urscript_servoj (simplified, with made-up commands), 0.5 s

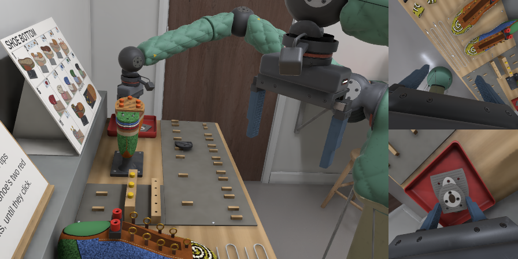R joints 34 112 -50 100 -74 74 -122, 471 -859 44, 0 0 -100, 92 40 0, 58. L joints 115 14 -91 82 -67 98 -111, 769 -116 318, 0 0 -100, 0 -100 0, 110. Torso joints 529. Camera 1215 81 524, -70 -59 -40, -67 73 10
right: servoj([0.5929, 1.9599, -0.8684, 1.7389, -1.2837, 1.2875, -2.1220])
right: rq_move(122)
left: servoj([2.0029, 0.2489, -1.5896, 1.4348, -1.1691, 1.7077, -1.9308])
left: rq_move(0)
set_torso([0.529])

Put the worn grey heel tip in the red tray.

right: servoj([0.5768, 1.9451, -0.8891, 1.7387, -1.3072, 1.2547, -2.1043])
right: rq_move(87)
